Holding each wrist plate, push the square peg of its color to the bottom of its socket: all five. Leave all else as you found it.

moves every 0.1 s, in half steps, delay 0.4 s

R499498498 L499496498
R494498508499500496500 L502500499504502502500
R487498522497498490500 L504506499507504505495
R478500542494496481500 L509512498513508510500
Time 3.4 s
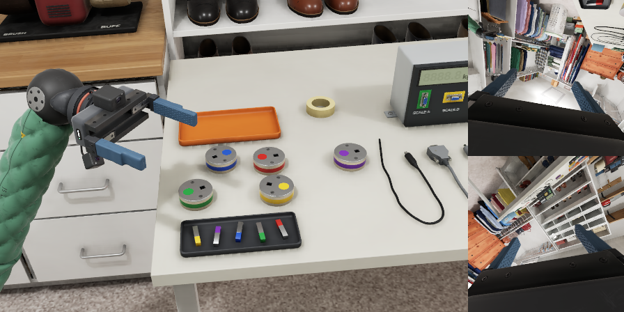C536 R560600219518507598408466520110e461673122 L471596393586507450550501587110e354694397

R471502561492494472493 L516518497522512513487
R464504572491494468500 L521524498525514518500
R462504576492494465493 L523526499527514519492
R461504578492494465500 L523524499528516518500
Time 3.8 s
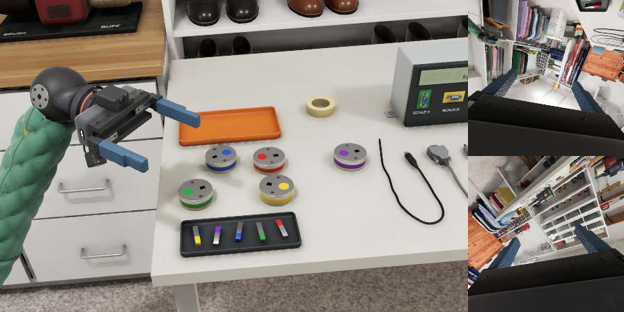C536 R559600223518508598406471520110e461673123 L472598393585511448552500585110e354693399

R462502576490494467494 L521524500528516518492
R461502578489494465500e519508541 L521524500528514518500
R462504576489494465494 L521526500527514519491
R461504578492492465500 L521526500527516519500
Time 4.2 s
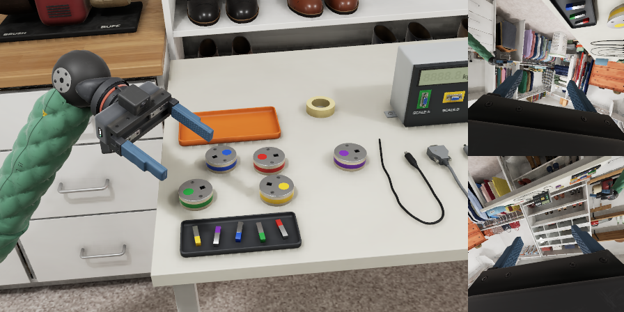C536 R552601238516510598402493517097e463675129 L476603393578529444560492580089e354683410

R462504576492492465494 L520524502528516518492
R464504575490494467500 L521522503528514518500
R464502575490494467494 L520522502528514518492
R462502579490494467500 L521524503528514518500
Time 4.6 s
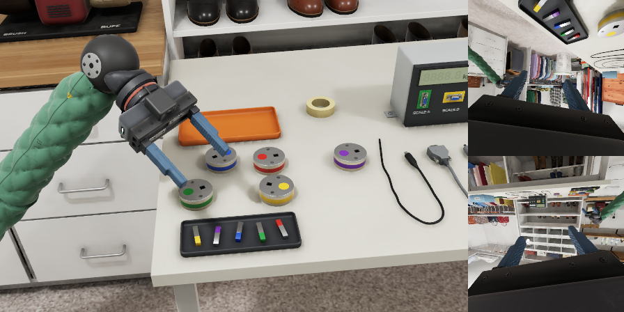C536 R543603257514515598403523511085e467677136 L482610394563554444572485568072e356669421

R462504576490494467494 L519524504527514519492
R462502576490494464500e523496546 L519522504527514519500
R462502576490494464494e524496550 L519522504528516518492
R462504576490494467500 L519520504527516516500
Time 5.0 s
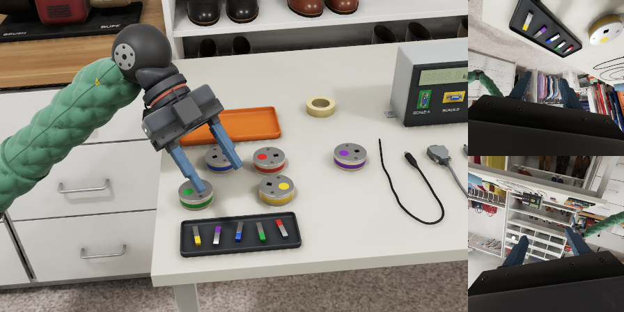C536 R537604273514518597411545504073e471677144 L487615395550571450580483557056e361654431

R464504575490494467494 L519520504527514516492
R464502575490492467500 L521520506528514518500
R462502576490492467494 L521518506528516518500
R464502575492494465500 L519518507525514518500
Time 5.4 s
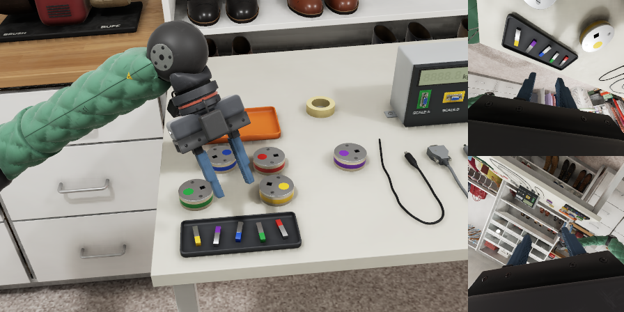C536 R528606293515522596429570495061e476675153 L492622396532587463590485542040e367638439

R464502575492494465494 L519518507525514518500
R462502576490494467500 L518516506526514515500
R464502575489494465494e525480560 L515512503522512513497
R464502575489494465500 L511508504517508511497
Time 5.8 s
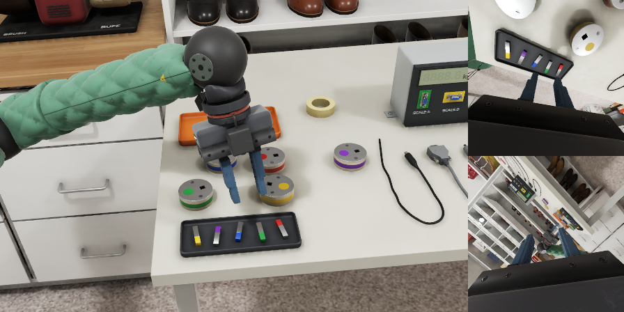C536 R520607310516525595449585486049e482672163 L497627398515597479595491529032e376622445

R464502578492494465494 L507504502512506508500
R464502578492494465500 L503500500505504503500
R464502578490494467500 L500498500503502500500
R464502575490494467500 L499496498
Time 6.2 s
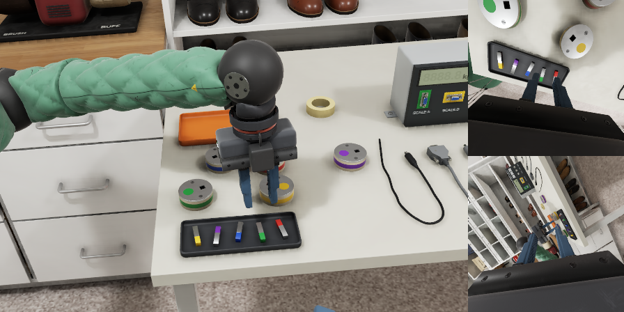C536 R514608325518528594471593478037e488668174 L501631399504600494598498519029e385607447

R464502575490494467500
R464502575490494467500
R464500575490494467500e514466566
R467502570491494468500e510470565
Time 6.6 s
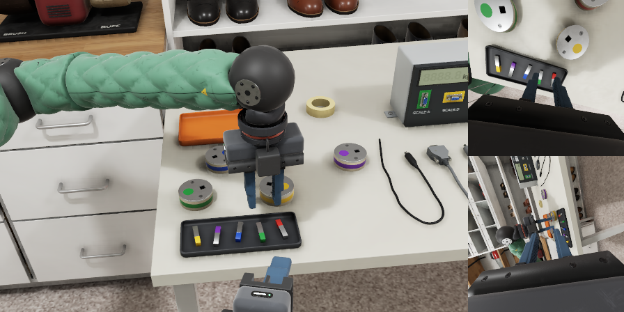C536 R506610343521530593497595470031e493662187 L503633400500600500599500516029e389602448

R469500560492494472500e510472555
R478500545495496478500
R485498531497498484500
R489498517498498491500
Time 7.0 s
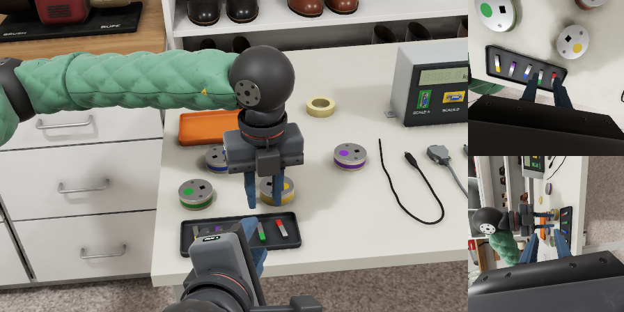C536 R498611363525531592526589462031e497654201 L503633400500600500599500516029e389602448

hold
hold
hold
hold
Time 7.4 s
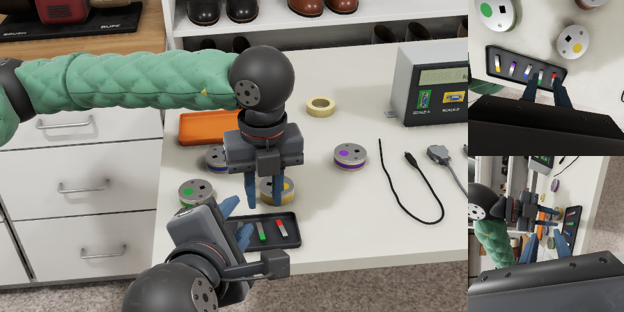C536 R494612372527531591540582460031e498649210 L503633400500600500599500516029e389602448

hold
R497496500
hold
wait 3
R497496497
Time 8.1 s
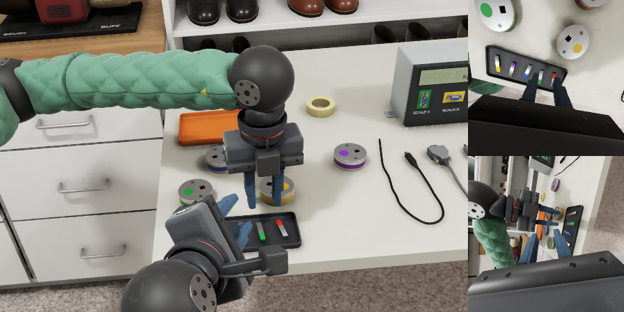C536 R494612373527531591541582460031e498648211 L503633400500600500599500516029e389602448

R496494495 L496494495
hold
L497494497
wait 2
L490498495500500500485
L482504491
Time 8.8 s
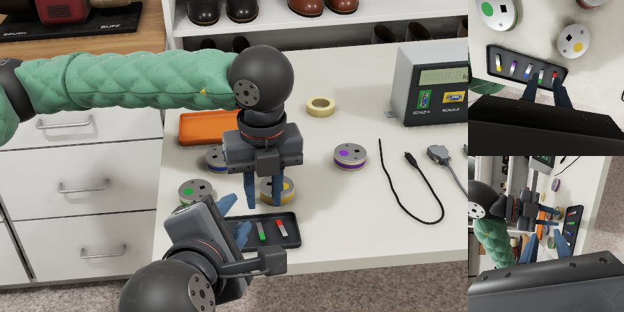C536 R493611372527531591541582460031e499648210 L502632399500600500599500516029e389602448

L485518494
L493532498500498500500
L497536497e497498500
L497530497e496492501
L497522497e500498500
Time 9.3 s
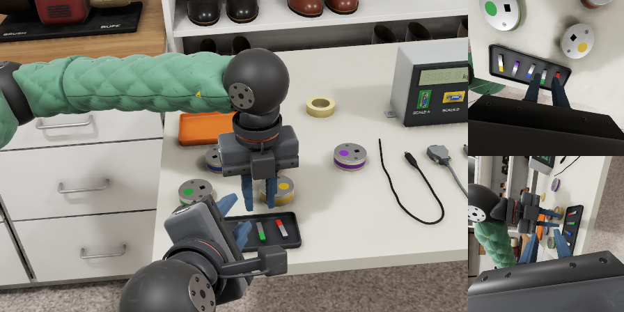C536 R494611372527531591541582460031e499648210 L500633399500600500599500516014e388604448

L497516497
L499508498
L499506498
L499502498
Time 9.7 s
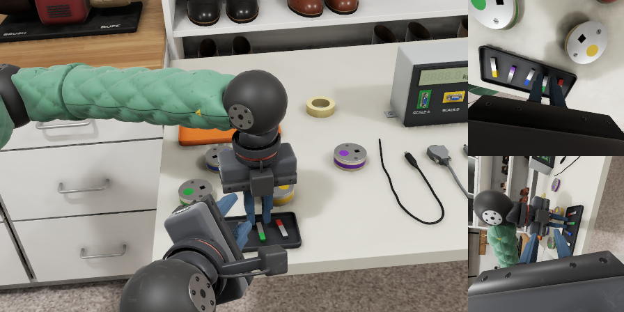C536 R494611372527531591541582460031e498648210 L500641399500600500599500517014e386605447

hold
L497496500500500500486
hold
hold
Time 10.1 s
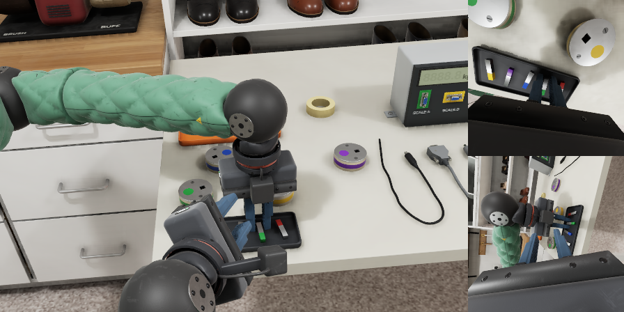C536 R494611372527531591541582460031e498648210 L500644398500600500599500517014e386606447

hold
hold
hold
hold
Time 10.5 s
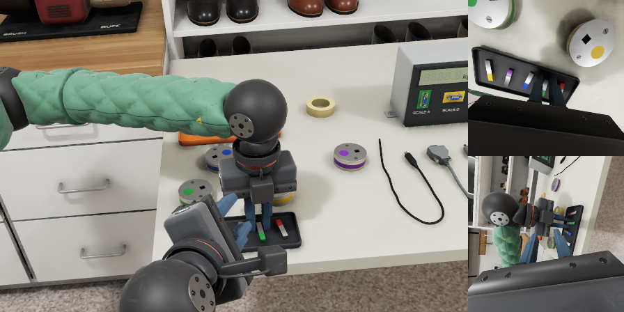C536 R494611372527531591541582460031e498648210 L500644399500600500599500517007e385606447

hold
R498500510 L497480497
R498504523 L496462498499498498500
R498508541 L484446509493490498500
R498514554 L469440519487478498500e473532496
R501514554499500498500 L458450525485472497500
R503512544 L452462527485470497500
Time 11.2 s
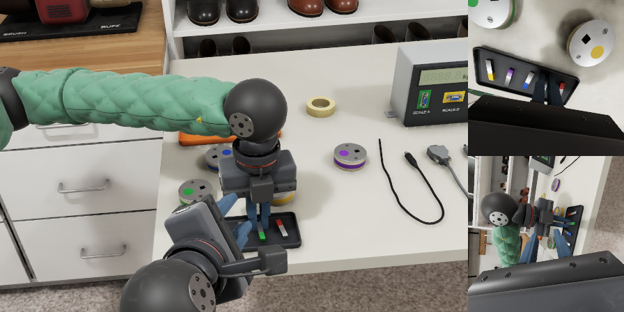C536 R494612373527531591541582460031e498648211 L500643399500600500599500517007e386606447

R505506530 L454468526485470497500
R504504517 L455474525485470497500e453544488
L457476523483468499500e447528490
L458476522483468499500e445518491
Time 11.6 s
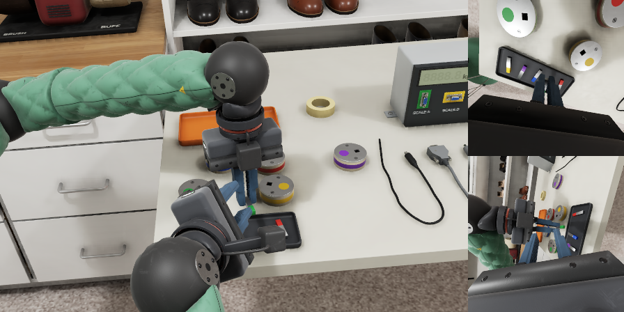C536 R494615384527531591541582460031e497648220 L494632403502600492595500531007e380614446

L460476521483470496500e448518489
R497496500 L461476519483470496500e454526486
L461474519483468496500
L468474514485470497500
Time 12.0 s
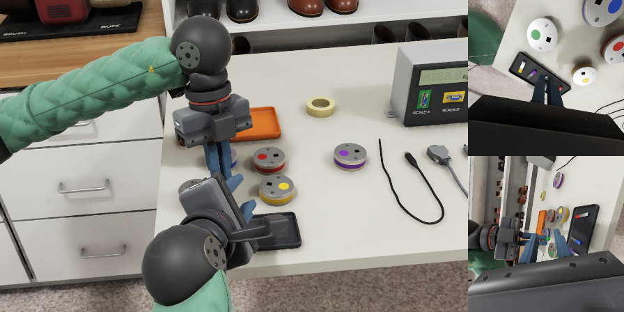C536 R495617389527532591541582460031e496647223 L486627408507598482587502549007e369625443

L486478493483470499500
L508484472482470497500
L525494461483468496500
L533504459483470496500
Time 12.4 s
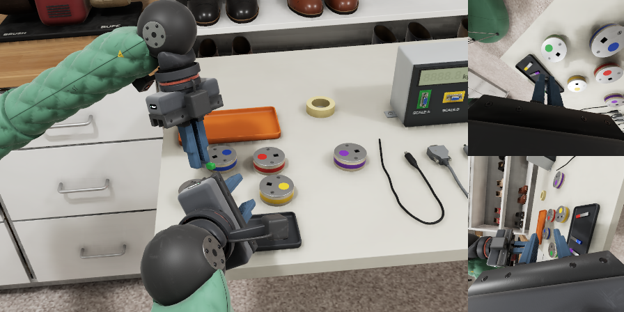C536 R495617389527531591541582460031e496647224 L476622413517594471571509570007e358632440

L538506455483470496500
L541506452483470496500
L539506454486474496500
L535506457489480496500
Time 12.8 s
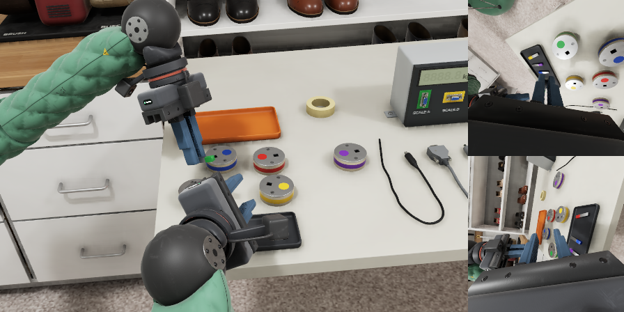C536 R495617389527531591541582460031e496647224 L477619409526590464553517583007e357636438

L527502467492486496500e514506501
L519500479495490497500
L510500487
hold
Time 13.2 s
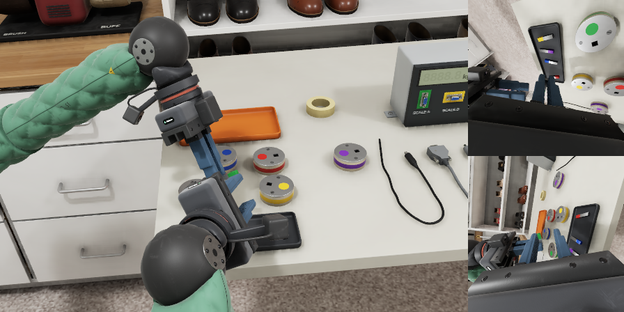C536 R495617389527531591541582460031e496647224 L486621400536585461534527590007e359637439

L497496497500500500500
hold
hold
hold
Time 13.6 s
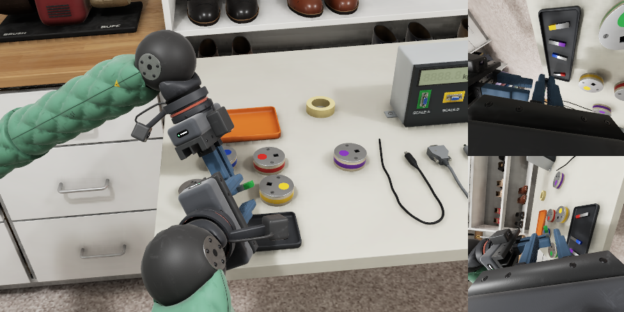C536 R495617389527531591541582460031e496647224 L491623395541582460528530591007e361637439

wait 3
R502502509502500499489
R506506519
R505506525500500497500
R504504523
R504504515502502499500
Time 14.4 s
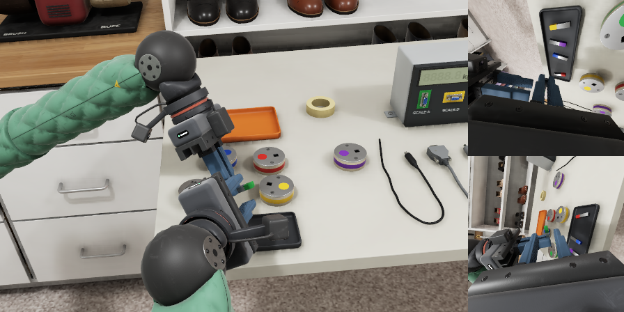C536 R495617389527531591541582460031e496647224 L491623394541582460528531591007e361637439

R501500507
R500498503
hold
hold
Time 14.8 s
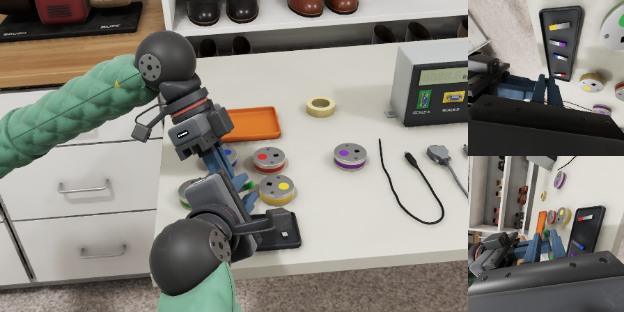C536 R497619394527531591542581460020e495647227 L491623395541582460527531591007e361637439

R497496500500500500480 L499496498
hold
hold
hold
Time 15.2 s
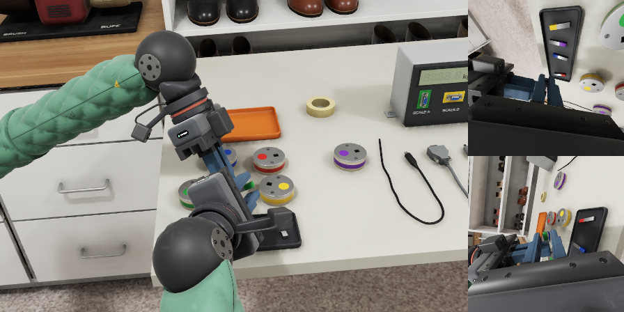C536 R497619395528530591542581460020e495648228 L491623394541582460528531591007e361637439

R497496497
hold
hold
hold
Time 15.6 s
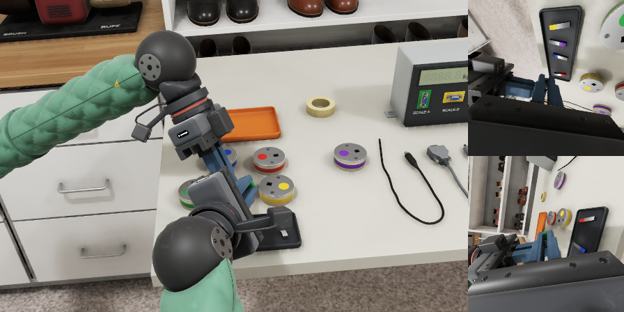C536 R497619396528530591542582460007e495648229 L491623395541582460528531591007e361637439

L497496500500500500513
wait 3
L496490501
L490478506
L477472519505502503500
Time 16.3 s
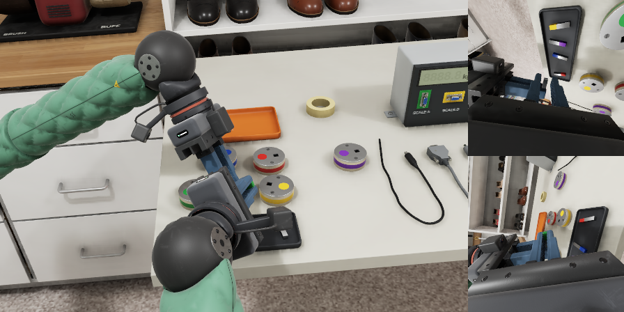C536 R497619395528530591542581460007e495648229 L491623395541582460528531591020e361638439

L463476537516508507500
L458492546523512512513
L461514546527512514500
R499496498500498497500 L465530545529514512527
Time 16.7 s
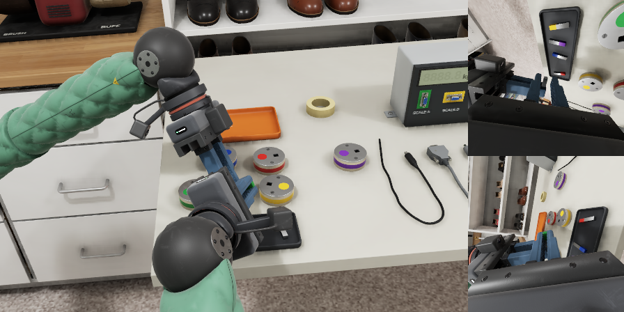C536 R497619395528530591542581460007e495648228 L490621395541582460528531591020e361638439

R497494500502494493500 L465536545530514514500e477484501
R496490501501492486500e506488498 L467534541526512512523e479486500
R494486500500488479500e510478494 L470530536522510510500
R493486501502484475500e517468489 L476526531518508509510
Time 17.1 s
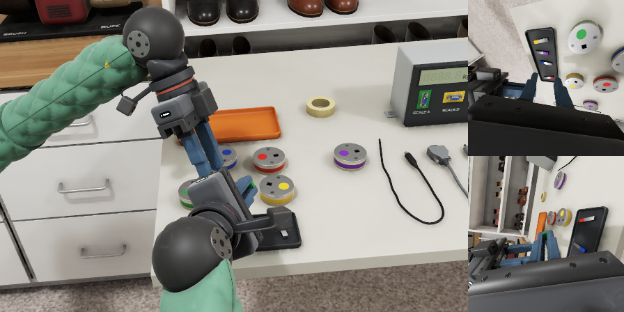C536 R497619395528530591542581460007e495648228 L483619404534589469532521593033e359636439

R493486504504482471500 L483516523512506505500
R493486504504482471500 L488510513
R491482502502482472500
R491482502502482472500 L497496500501500502500
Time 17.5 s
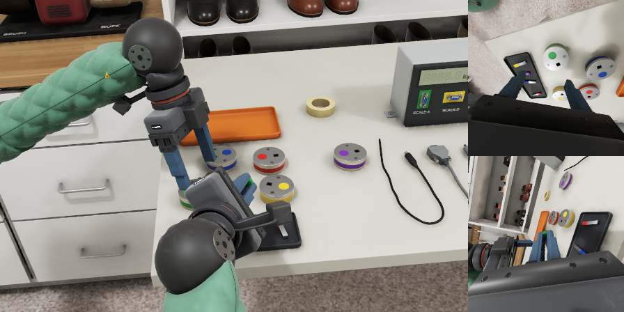C536 R497618396525527593552577463007e496645227 L475628414522597486540504591077e354634438

R491484502504482471500
R491486502503482469500
R491486502501482470500
R491484502502482472500
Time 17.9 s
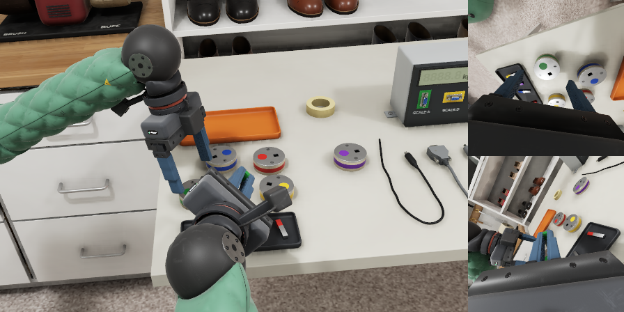C536 R495615397518520596572564473007e501636223 L473631418519598490543500590086e352635438

R491486502502482472500
R490486501502482472500
R490486501504480471500
R491486502503482469500e506420508
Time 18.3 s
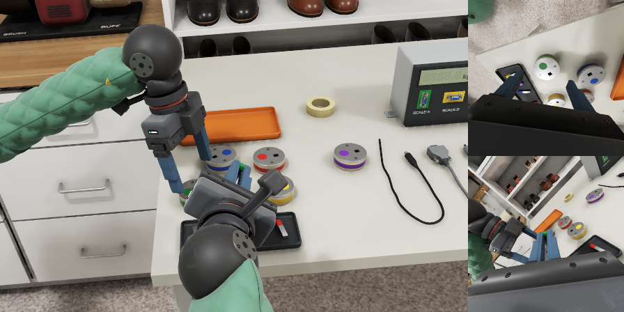C536 R494613398509515598588546485007e506622220 L473631418518598491543500590086e352635438

R491486502501482470500e503422513
R490488501502484475500e500424518
R493488501503486479500e497428515
R492490499501490483500
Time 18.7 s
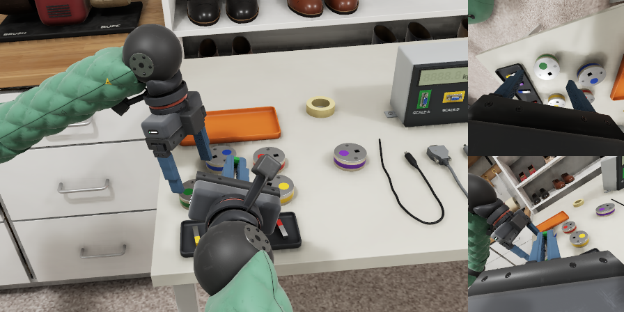C536 R493610399499513599596528497007e509606219 L473631418518598491543500590086e352635438

R494496500501494489500
R497494500499496493500
R496496498
hold
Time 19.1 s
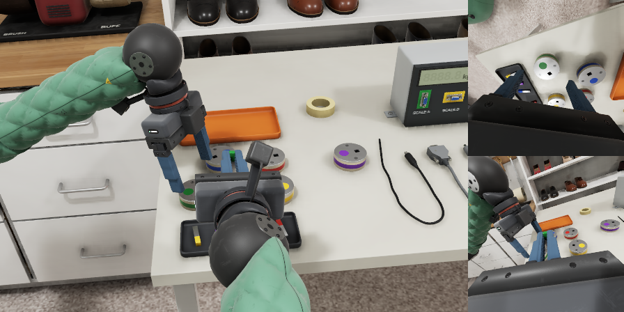C536 R491608399489512599599507510007e509591219 L473631418518598491543500590086e352635438

hold
hold
hold
hold
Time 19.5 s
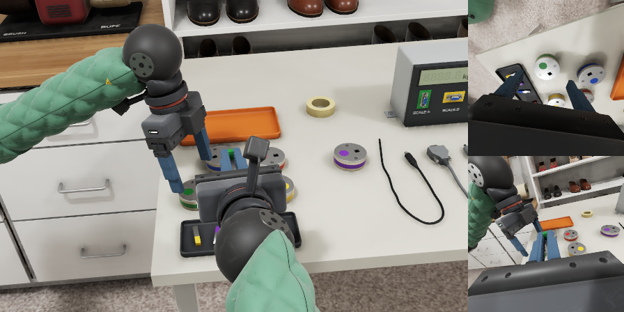C536 R491607400485513598599500515007e509586220 L473631418518598491543500590086e353635438

hold
L499512498502500499492
L500528497
L499536496
L497538497
L499534498e484504493
L499526498
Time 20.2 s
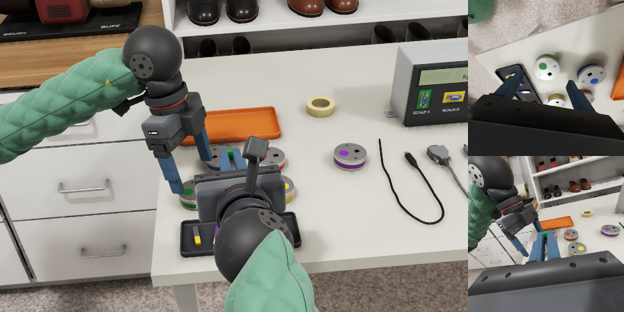C536 R491608400486513598599500515007e509586220 L473632418519598491543500590086e352636438

L497516497
L497510497
L499502498
hold
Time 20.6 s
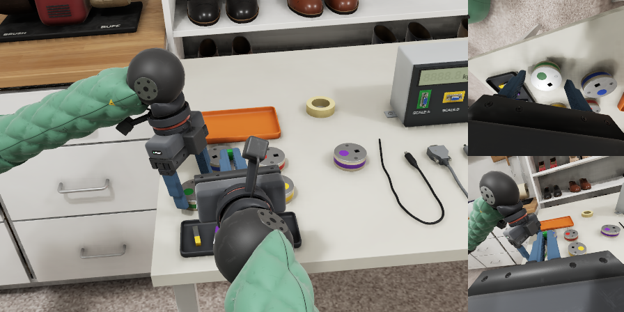C536 R491608400486513598599500515007e509586220 L473641418519598491543500590078e349638436

L499496498499500498460
L499496498499500498460
L499496498500500500460
L497496497500500500460
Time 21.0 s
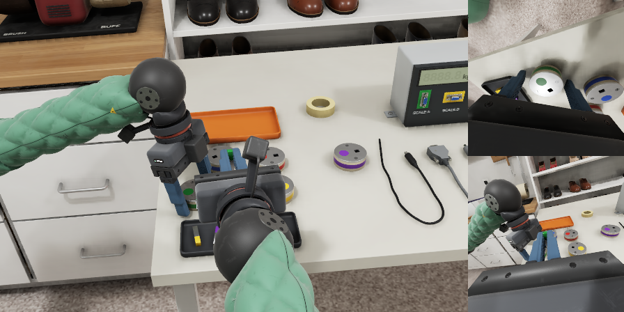C536 R491608400486513598599500515007e509586220 L473644418519598492543500590078e348639435

L497496497500500500490
L497496500500500500490
L497496500500500500490
hold
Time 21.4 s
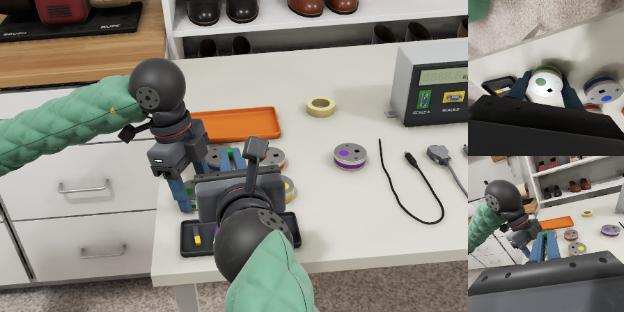C536 R491608400486513598599500515007e509586220 L473644418519598491543500590059e348639435

hold
hold
hold
R500492484 L499478498
R501488473503500500500 L500460494500502500500
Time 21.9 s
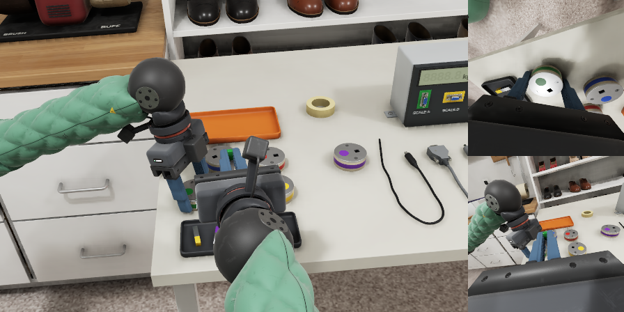C536 R491608400486513598599500515007e509586220 L473644418519598491543500590059e347639435

R500490482 L510436481499510498500
R498496501 L521422463493518498500
R494500515 L536432443490524498500e560452528
R494504518 L549448427489528496500e561446529
R495500510 L547460429489524496500e558448525
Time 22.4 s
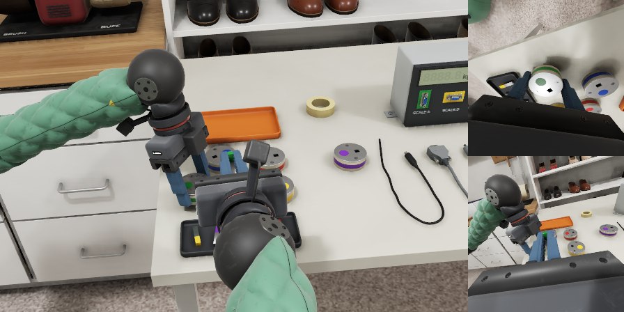C536 R491607396486512598599500514007e509586217 L474639417519598490544500590059e349638436

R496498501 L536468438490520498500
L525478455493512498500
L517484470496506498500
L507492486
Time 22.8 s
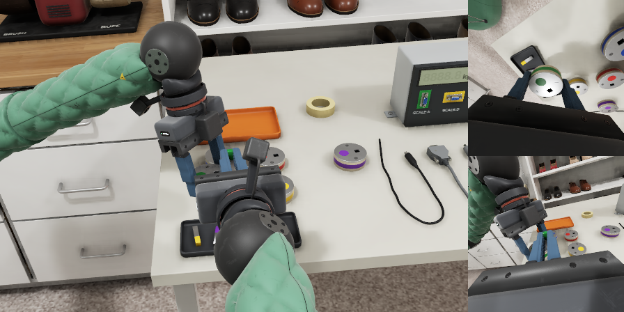C536 R491608400485512598599500515007e509587220 L483626404518596480560505580059e361629441

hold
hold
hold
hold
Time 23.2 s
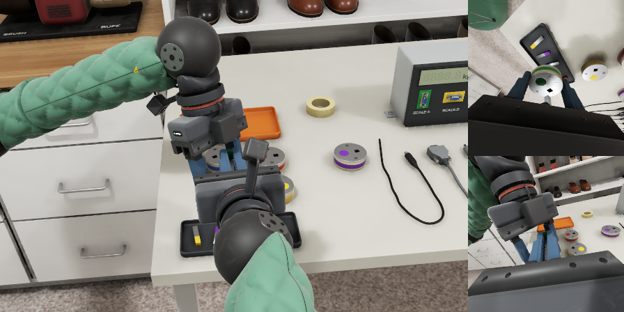C536 R491608400486512598599500515007e509588220 L488623396517595475566508574059e369622444

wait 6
R499496498503500500500
R499496498507500502500
R499498498510500502500
R499498498511500501500
R500498497511502501500
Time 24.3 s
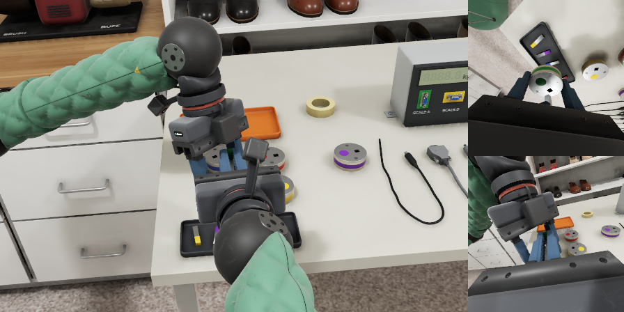C536 R491608400486512598599500515007e509588220 L488623396517595475566508574059e370622444

R500498497508502501500
R497496497506500500500
hold
R499498498503500500500
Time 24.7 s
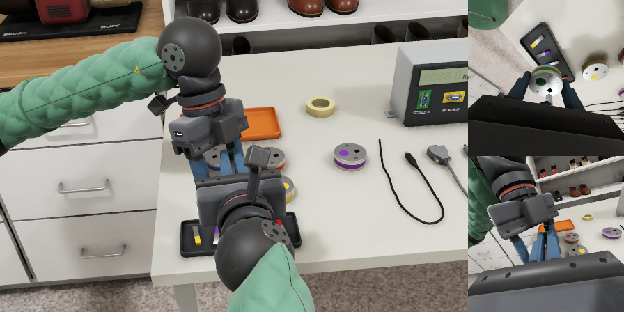C536 R491608400485506599599500515007e509598219 L488623396517595475566508574059e370622444

R499498498
hold
hold
hold
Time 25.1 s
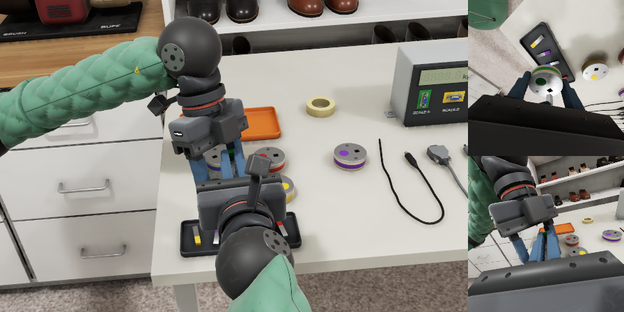C536 R491608400486501599599500514007e509606219 L488623396517595475566508574059e369622444

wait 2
R497498497
R497502497498500501500
R497506497
R497508497
R497508497
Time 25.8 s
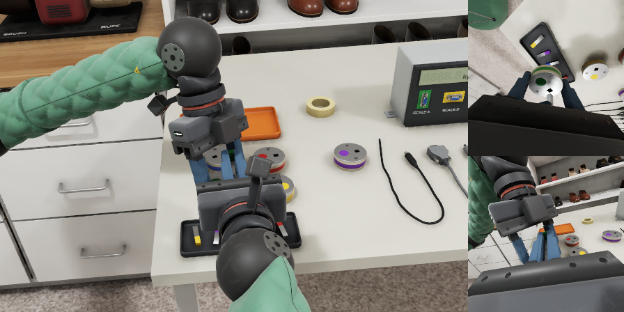C536 R491608400486500599599500514007e508607219 L488623396517595475566508574059e370622444

R497508497
R497506497
R497508497
R497506497
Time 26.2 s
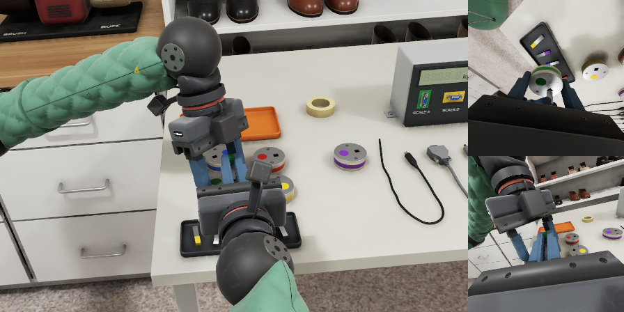C536 R491610399486501599599501514007e508608219 L488623396517595475566508574059e370622444

R497508497
R497506497
hold
hold
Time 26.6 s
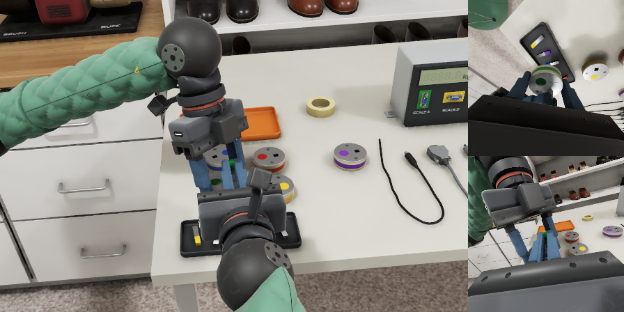C536 R491612399486501599599501514007e508610219 L488623396517595475566508574059e369622444

hold
hold
hold
hold
hold
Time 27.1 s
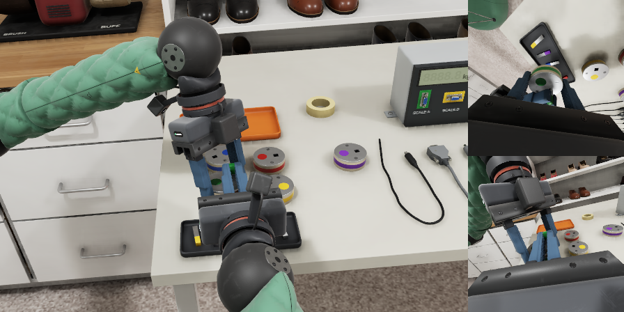C536 R491614399486501599599501514007e508612218 L488623396517595475566508574059e370622444

R497498497500500500510
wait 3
R499496490
R502496475
R504494458500500503500
R505494444498500510500
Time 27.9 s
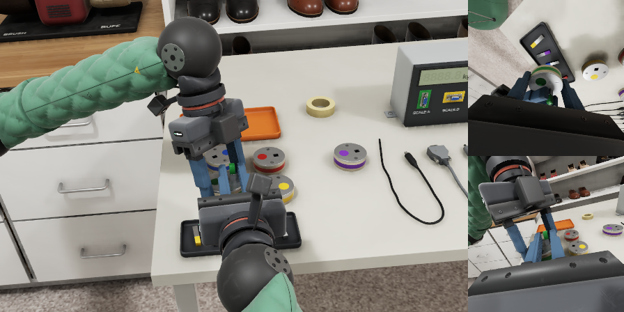C536 R491614399486501599599501514017e508612218 L488623396517595475566508574059e370622444

R504496446496500519500 L497494497
R501498467495500528500
R499498483494502534500
R498498486493502535500
